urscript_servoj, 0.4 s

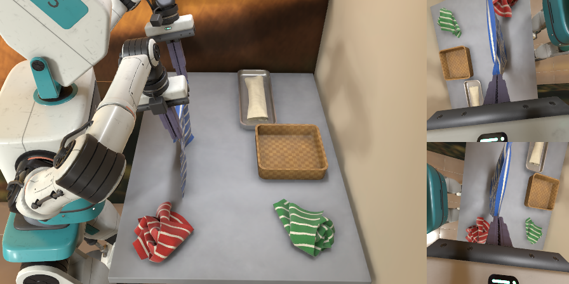R joints 143 31 -99 114 -53 80 -5, 346 -57 249, 22 14 -96, 97 -11 21, 2. L joints 122 55 -80 115 -61 99 -30, 373 187 250, 18 -19 -97, -97 11 -20, 2. Torso joints 301. Base. Camera 357 -829 938, 8 72 -68, 99 -10 0
servoj([2.4919, 0.5488, -1.7340, 1.9952, -0.9198, 1.3911, -0.0817]) # right
rq_move(250) # right
servoj([2.1301, 0.9582, -1.4005, 2.0014, -1.0712, 1.7250, -0.5255]) # left
rq_move(250) # left
set_torso([0.301])
set_base([0.000, 0.000, 0.0000])

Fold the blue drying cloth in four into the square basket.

servoj([2.4377, 0.5393, -1.7924, 1.9344, -0.9832, 1.3638, -0.1532]) # right
rq_move(255) # right
servoj([2.0684, 0.9125, -1.4309, 1.9220, -1.1541, 1.6896, -0.5884]) # left
rq_move(253) # left
set_base([0.000, 0.000, 0.0001])
